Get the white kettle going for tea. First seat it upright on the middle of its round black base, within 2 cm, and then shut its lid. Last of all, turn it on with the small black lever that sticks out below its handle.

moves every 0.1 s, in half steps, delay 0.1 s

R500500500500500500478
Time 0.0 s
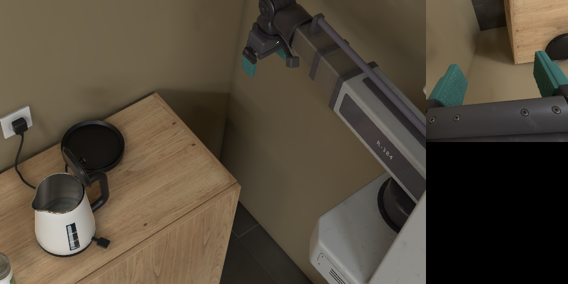C553 R564816547500600500421500439094e577767525

R492500498503492498500
R480500494510480494500
R463498490521466489500
R448494488528452485500
R438490487532444483500
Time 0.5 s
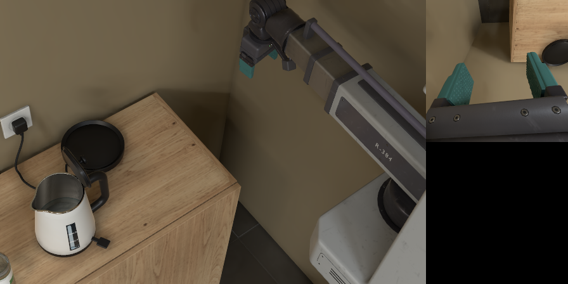C553 R559816545504599510432511427072e573767521

R433486483532440480500
R431482479534438479500
R429478476534438479500
R427474472534438479500
R425472469534440479500
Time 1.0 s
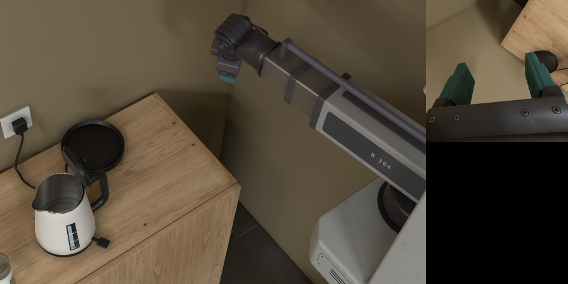C553 R541811540507590542483543411072e558767505

R423468463534442479500
R423466458533442477500
R421462452535440476500
R421460448536440478500
R421458441537442477500
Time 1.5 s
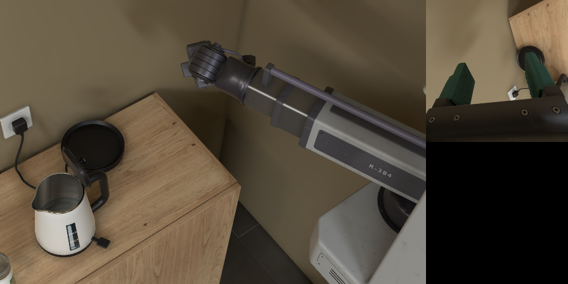C553 R521802529494573568537565434072e547767486

R420456434537444477500
R420456427539444476500
R423454421539444476500
R426454414542444477500
R428452406545446477500
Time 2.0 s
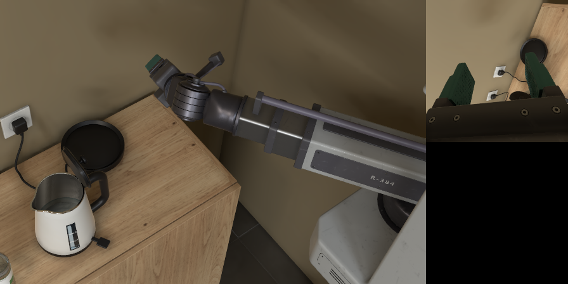C553 R501791511470550581573567485072e541767466

R432454401543448478500
R438456400542452481500
R451464413537460484500
R464474430530470488500
R479482459517480494500
